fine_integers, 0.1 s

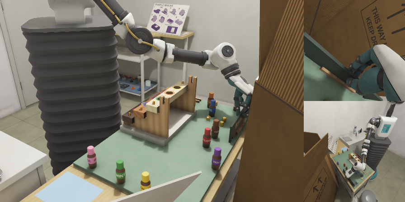R 549 -421 67, -18 -18 -97, 70 -71 0, 3, tips 15 36 125, 24 55 126, 6 55 126, -10 40 66, -22 39 60. Base. Camera 49 -1150 513, 20 88 -43, 97 -22 0
54864,-42117,6698,27923,11474,-3655,318,1514,3647,12502,2410,5465,12592,616,5466,12577,-983,4034,6627,-2153,3939,5976,0,0,0

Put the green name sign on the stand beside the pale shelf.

54856,-42151,6978,27930,11476,-3654,0,1564,4440,12196,2306,5178,12431,611,5406,12494,-983,4034,6427,-2152,3939,5826,18,-8,0
